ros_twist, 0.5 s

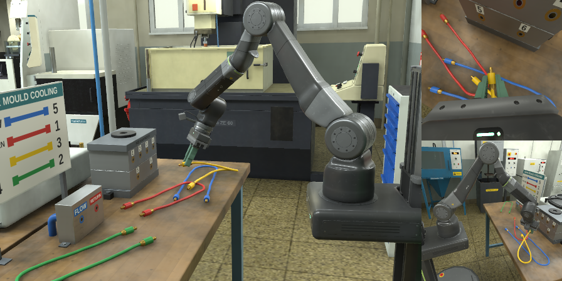R 588 -231 84, 42 20 -89, 42 -91 -1, 17. Base. Camera 278 1255 527, 14 -96 -23, -99 -14 -3

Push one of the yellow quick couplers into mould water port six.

twist: {linear: {x: 0.108, y: -0.028, z: -0.019}, angular: {x: 0.00, y: 0.03, z: -0.81}}
gripper: {position: 0.000}
cmd_vel: {linear: {x: 0.000, y: 0.000}, angular: {z: 0.000}}
